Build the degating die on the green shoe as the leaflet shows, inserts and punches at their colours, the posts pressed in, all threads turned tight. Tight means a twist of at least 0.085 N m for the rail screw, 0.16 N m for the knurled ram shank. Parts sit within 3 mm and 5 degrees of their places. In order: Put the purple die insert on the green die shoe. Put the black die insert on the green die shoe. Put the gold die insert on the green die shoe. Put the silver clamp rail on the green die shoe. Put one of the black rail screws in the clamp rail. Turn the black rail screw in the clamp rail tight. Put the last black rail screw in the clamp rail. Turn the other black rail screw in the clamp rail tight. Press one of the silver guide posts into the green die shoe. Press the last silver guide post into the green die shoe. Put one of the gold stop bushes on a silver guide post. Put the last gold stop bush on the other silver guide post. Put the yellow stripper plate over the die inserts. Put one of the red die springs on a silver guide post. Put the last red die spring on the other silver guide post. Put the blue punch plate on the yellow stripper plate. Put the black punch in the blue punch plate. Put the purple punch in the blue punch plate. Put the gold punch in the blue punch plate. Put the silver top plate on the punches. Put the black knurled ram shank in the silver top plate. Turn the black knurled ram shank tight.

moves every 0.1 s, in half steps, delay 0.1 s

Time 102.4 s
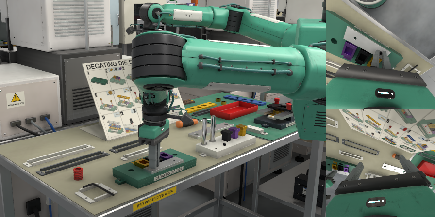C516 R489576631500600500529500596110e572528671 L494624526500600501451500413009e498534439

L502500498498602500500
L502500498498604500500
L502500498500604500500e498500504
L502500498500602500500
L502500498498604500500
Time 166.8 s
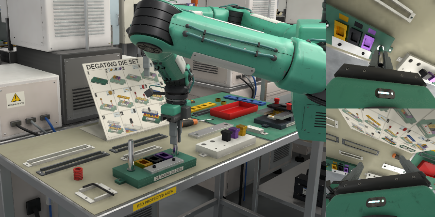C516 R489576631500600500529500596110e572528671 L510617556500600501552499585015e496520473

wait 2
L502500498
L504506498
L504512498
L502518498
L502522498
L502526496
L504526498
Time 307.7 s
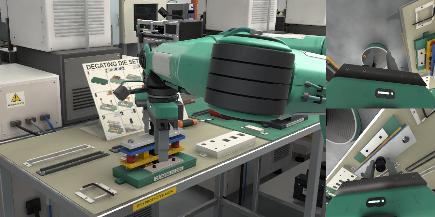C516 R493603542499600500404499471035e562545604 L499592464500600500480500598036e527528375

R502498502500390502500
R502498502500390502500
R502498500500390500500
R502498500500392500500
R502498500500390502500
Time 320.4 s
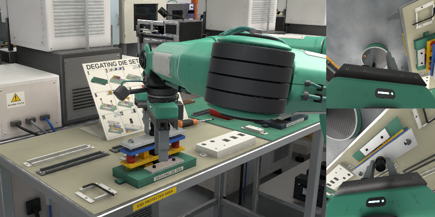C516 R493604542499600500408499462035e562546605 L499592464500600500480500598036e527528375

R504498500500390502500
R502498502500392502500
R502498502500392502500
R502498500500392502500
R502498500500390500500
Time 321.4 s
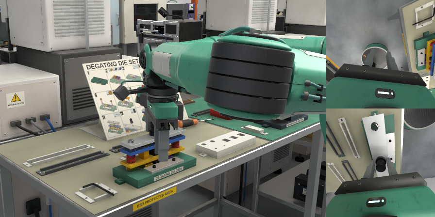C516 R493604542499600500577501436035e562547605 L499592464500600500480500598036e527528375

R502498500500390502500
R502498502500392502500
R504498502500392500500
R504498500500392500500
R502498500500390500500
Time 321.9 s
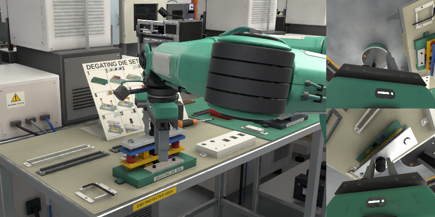C516 R493604542499600500595501532035e562547605 L499592464500600500480500598036e527528375

R502498500500390502500
R502498502500390502500
R504498502500396500500
R504498502500426500500
R502498500500458500465
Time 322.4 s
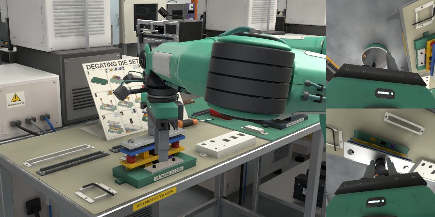C516 R493604542499600500525501597035e562547605 L499592464500600500480500598036e527528375

R502498500500482500500
hold
hold
hold
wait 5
R502498500500542500500
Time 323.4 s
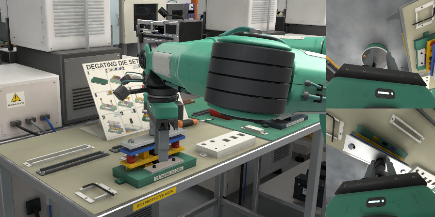C516 R493604542499600500513500599031e562547604 L499592464500600500480500598036e527528375

R502498500500586500500
R502498500500604500500
R502498500500606500500
R502498500500606500500
R502498500500606500500
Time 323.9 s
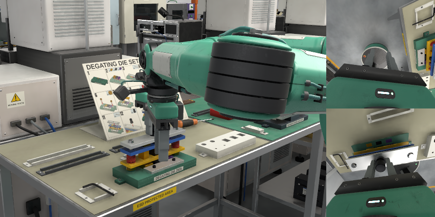C516 R493604542499600500581501559031e562547604 L499592464500600500480500598036e527528375

R502498500500606500500
R502498500500604498500
R502498500500604498500
R502498500500606500500
R502498498500606500500
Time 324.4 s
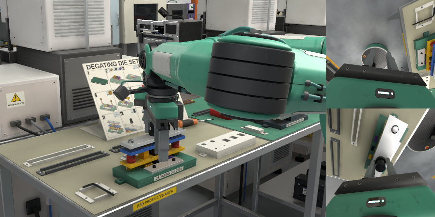C516 R493604542499600500594501465031e561547604 L499592464500600500480500598036e527528375

R502498500498604500500
R504498500498604500500e498498500
R504498500498606500500
R504498500498606500500
R502498500498606500500
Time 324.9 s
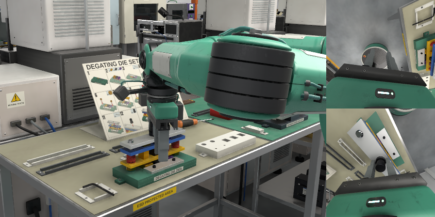C516 R493604541499600500522501402031e561546604 L499592464500600500480500598036e527528375

R502498500498604498500
R504498500498606500500
R504498500498606500500
R502498500498604500500
R502498500498604500500
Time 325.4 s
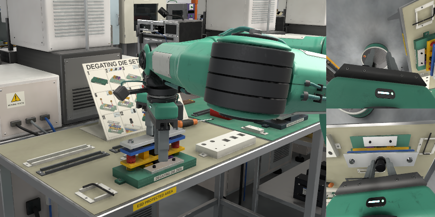C516 R493604541499600500431500428031e561546604 L499592464500600500480500598036e527528375

R502498500498606500500
R502498500498606500500
R502498500500604500500
R502498500500604500500
R502498502500598500500
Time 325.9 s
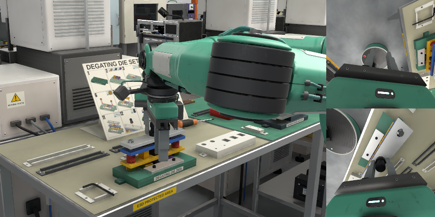C516 R493604541500600500402499517031e561546604 L499592464500600500480500598036e527528375

R502498502500562500500
R504498502500524500500
hold
hold
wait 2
R502498500500488500510
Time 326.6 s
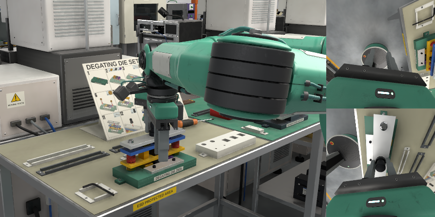C516 R493604541499600500415499553031e561546604 L499592464500600500480500598036e527528375

R502498500500470500504
R502498500500434502500
R504498502500400502500
R504498502500384500500
R502498502500382500500
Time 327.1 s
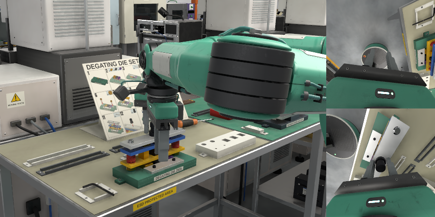C516 R493604541499600500400499509035e562546604 L499592464500600500480500598036e527528375

R502498500500380500500
R502498500500380502500
R504498500500380502500
R504498502500382502500
R502498502500382500500
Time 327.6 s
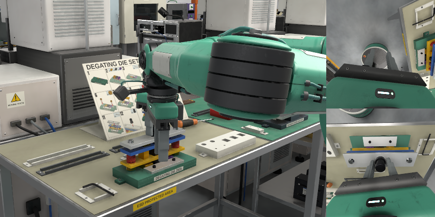C516 R493604541499600500449499414035e561547604 L499592464500600500480500598036e527528375

R502498500500382500500
R502498500500380502500
R504498502500380502500
R504498502500382500500
R502498500500382500500
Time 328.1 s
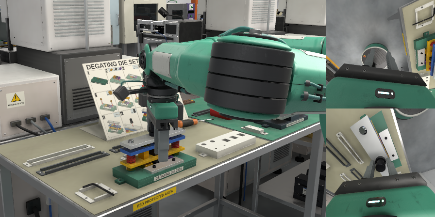C516 R493604541499600500555501416035e562547604 L499592464500600500480500598036e527528375

R502498500500380502500
R502498502500380502500
R504498502500382500500
R504498502500382500500
R502498500500380500500
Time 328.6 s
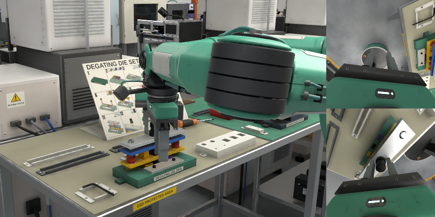C516 R493604541499600500599501512035e562547604 L499592464500600500480500598036e527528375

R502498500500382502500
R502498500500382502500
R502498502500386500500
R504498502500420500500
R504498502500454500465
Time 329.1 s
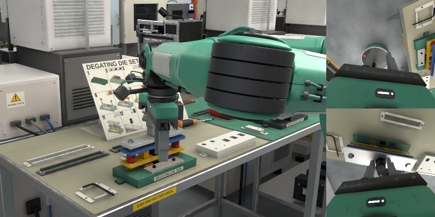C516 R493604541499600500534501594035e561547604 L499592464500600500480500598036e527528375

hold
R502498500500496500500
hold
hold
hold
R502498500500542500500
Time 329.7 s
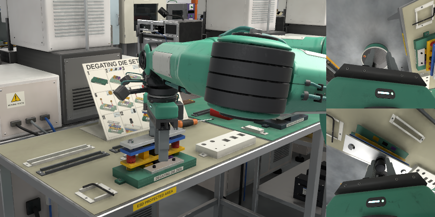C516 R493605541499600500514500599029e562547604 L499592464500600500480500598036e527528375

R502498500500586500500
R502498500500602500500
R502498502500604500500
R502498502500604500500
R502498502500604500500
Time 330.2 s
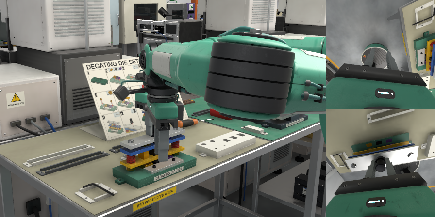C516 R493605541499600500581501558029e562547604 L499592464500600500480500598036e527528375

R502498500500602500500
R502498500500604500500
R504498500500604500500
R504498502498604500500
R504498502498604500500
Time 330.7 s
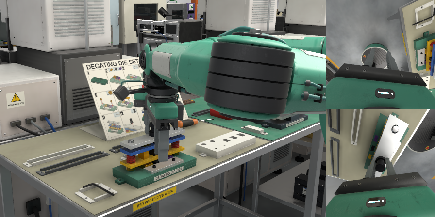C516 R493605541499600500594501466029e561547604 L499592464500600500480500598036e527528375

R504498502498604498500e498496496 Le498500502
R504498500500604498500
R504498500500604500500
R504498500498602500500
R504498500498602498500
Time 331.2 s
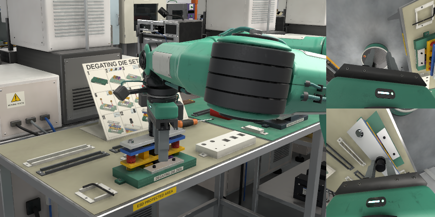C516 R493605541499600501524501403029e561546604 L499592464500600500480500598036e527528375

R504498500498604500500
R504498500498604500500
R504498500498604500500
R504498500498600500500
R502498500498576500500
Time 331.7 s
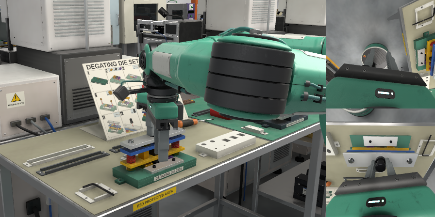C516 R493605541499600501434500425029e561546604 L499592464500600500480500598036e527528375

R502498500498550500500
R502498500498538500500
R502498500498536500500
R504498500498536500500
R504498500498536500500
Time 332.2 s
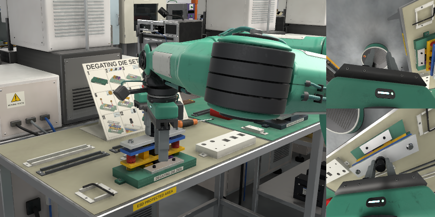C516 R493605541499600500408499461029e561546604 L499592464500600500480500598036e527528375

R502498500500528500500
R504498500500490500500
hold
hold
hold
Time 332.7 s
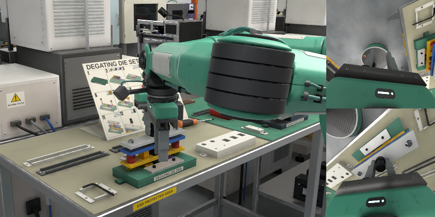C516 R493605541499600500406499467029e561546604 L499592464500600500480500598036e527528375

hold
R504498502500504500500
R504498502500512500500
hold
R502498500500506500500
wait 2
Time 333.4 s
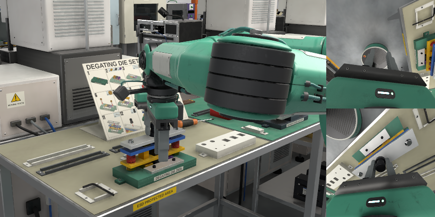C516 R493605541499600500404499472029e561546604 L499592464500600500480500598036e527528375

R502498502500502500510
hold
hold
hold
R504494500
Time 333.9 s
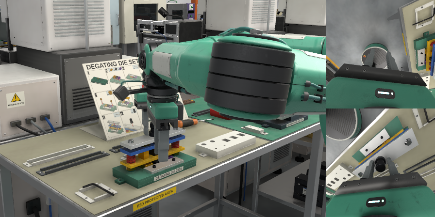C516 R493605541499600500404500473039e561546604 L499592464500600500480500598036e527528375

R504478500
R504458502
R506440506
R515428509500500500521
R529424520
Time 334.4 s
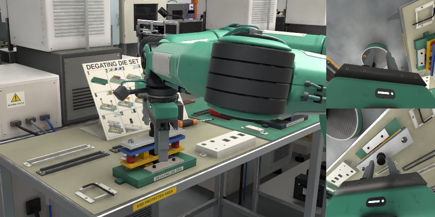C516 R493595542499600500404499473043e562542604 L499592464500600500480500598036e527528375

R544430533
R563444550
R578460562
R584478565
R582490563
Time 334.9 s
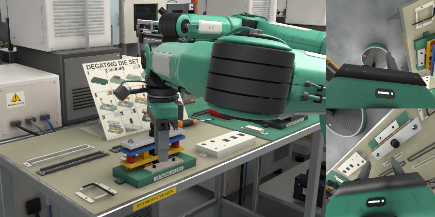C516 R508580554499600500404499473060e571534618 L499592464500600500480500598036e527528375

R565498550
R544500531
R523500515
hold
hold
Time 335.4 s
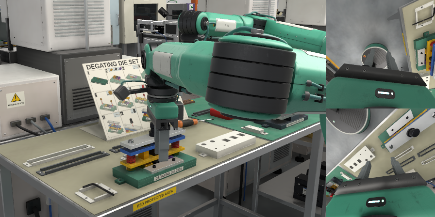C516 R521580563499600500404499473060e583534631 L499592464500600500480500598036e527528375

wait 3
R502498502
hold
hold
R504500502
hold
R502498502
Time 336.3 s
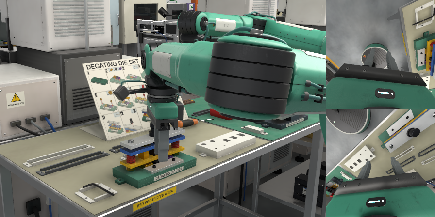C516 R521580563500600500404500473060e583534631 L499592464500600500480500598036e527528375

R502498502
hold
hold
hold
hold
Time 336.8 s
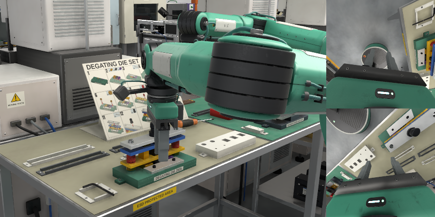C516 R521580563500600500404500473060e583534631 L499592464500600500480500598036e527528375

hold
hold
